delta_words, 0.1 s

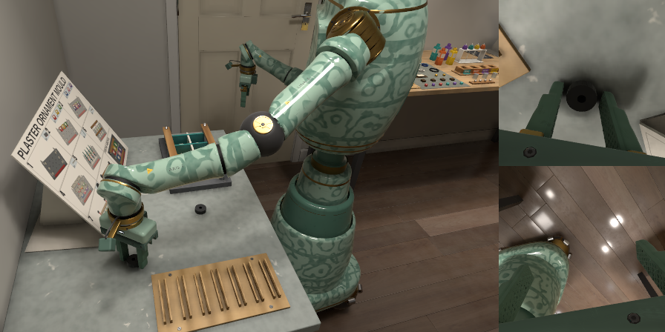R 39 688 1489, 0 100 0, 13 0 99, 110. L -204 662 548, 0 100 0, -92 0 39, 39. Base. Camera 679, 5 58 82, 100 -8 0

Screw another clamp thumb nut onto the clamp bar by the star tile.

R right 0 L right 0 tipaway 0 close 39 B500500500
